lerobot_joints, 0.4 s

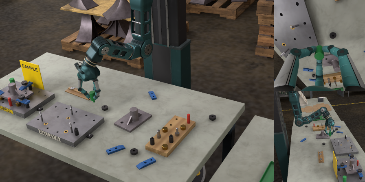R joints 9 -3 124 -21 -87 -150, 387 -87 125, -1 2 -100, -71 70 1, 21, tips 0 -18 152, 16 9 151, -17 10 153. Torso joints 811. Base. Camera 1520 1020 1080, -68 -51 -52, -56 82 -8
{"j1.pos": 9.1, "j2.pos": -2.8, "j3.pos": 123.6, "j4.pos": -21.3, "j5.pos": -87.4, "j6.pos": -149.7, "grip.pos": 14, "thumb_x.pos": 0.0, "thumb_y.pos": -18.0, "thumb_z.pos": 152.3, "index_x.pos": 15.8, "index_y.pos": 9.1, "index_z.pos": 151.4, "middle_x.pos": -16.9, "middle_y.pos": 9.7, "middle_z.pos": 152.7, "t1.pos": 811.1, "forward.pos": 0.0, "left.pos": 0.0, "turn_left.pos": 0.0}

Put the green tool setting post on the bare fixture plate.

{"j1.pos": 25.8, "j2.pos": 7.0, "j3.pos": 112.1, "j4.pos": -15.5, "j5.pos": -82.4, "j6.pos": -158.3, "grip.pos": 4, "thumb_x.pos": 0.0, "thumb_y.pos": -8.2, "thumb_z.pos": 147.3, "index_x.pos": 6.0, "index_y.pos": 3.3, "index_z.pos": 146.5, "middle_x.pos": -3.2, "middle_y.pos": 0.9, "middle_z.pos": 145.1, "t1.pos": 811.2, "forward.pos": 0.0, "left.pos": 0.0, "turn_left.pos": 0.0}
